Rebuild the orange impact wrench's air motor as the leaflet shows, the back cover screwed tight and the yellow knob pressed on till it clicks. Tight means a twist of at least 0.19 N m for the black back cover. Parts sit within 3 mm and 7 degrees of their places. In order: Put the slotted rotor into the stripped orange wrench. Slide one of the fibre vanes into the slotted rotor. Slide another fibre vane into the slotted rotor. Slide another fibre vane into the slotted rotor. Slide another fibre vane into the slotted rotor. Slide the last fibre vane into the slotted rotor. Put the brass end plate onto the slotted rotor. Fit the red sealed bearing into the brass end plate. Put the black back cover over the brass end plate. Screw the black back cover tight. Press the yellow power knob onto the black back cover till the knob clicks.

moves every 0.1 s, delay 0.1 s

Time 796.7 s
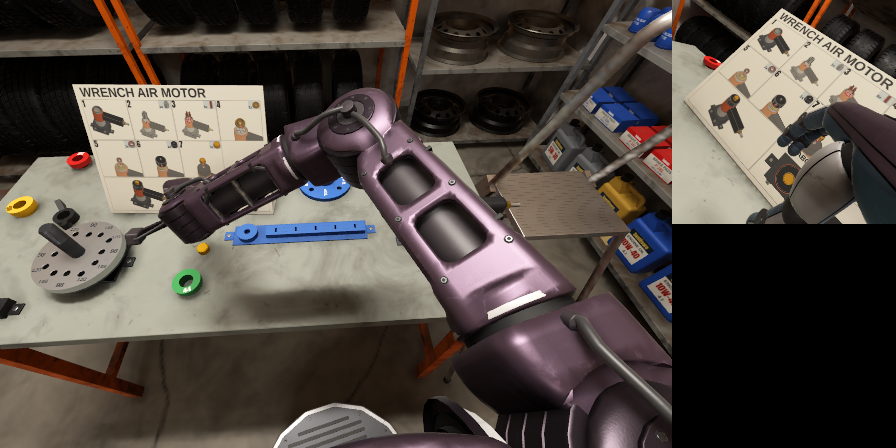C552 R421609346470593520460469586060t512503605i520576605m505576606r492534555l482533549e506548320

R498527500493490485500e494523496
R498528500493490485500e489520493
R498527499493490485500e487519490
R498528498495492489500e488523490
R499525499497495493500e491523491
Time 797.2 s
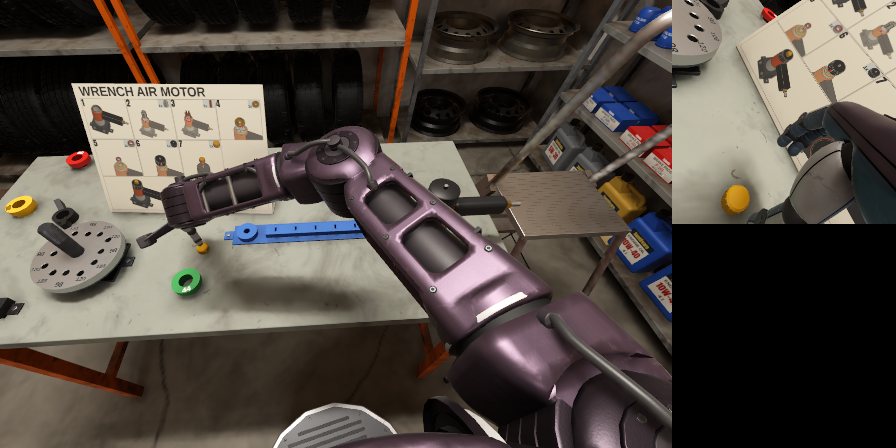C552 R421623346494600503440494580060t512503605i520576605m505576606r492534555l482533549e502558317

R500516499e494515495
Re499506498
hold
hold
hold
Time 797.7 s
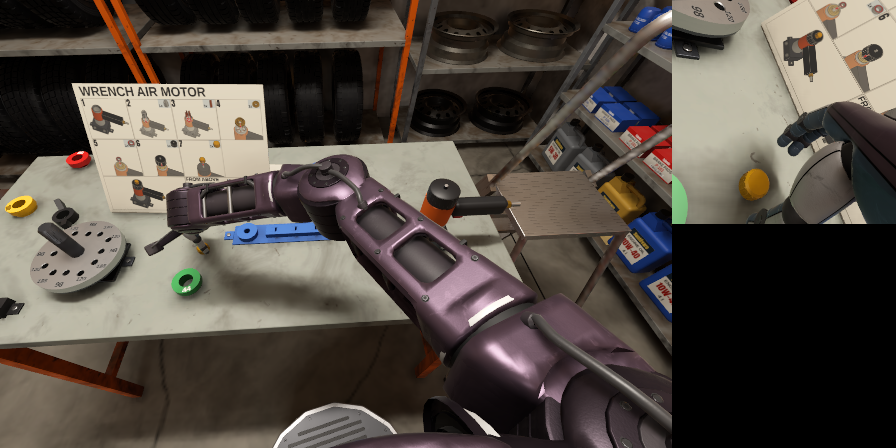C552 R421630346500600500437500577060t512503605i520576605m505576606r492534555l482533549e499565315

R499508500t500504500i500495500m500495500
R499516500e497518494
R499519499t500504500i500495500m500495500e498523492
R500517499t500504500i500495500m500495500e500522492
R500510499t500504500i500495500m500495500
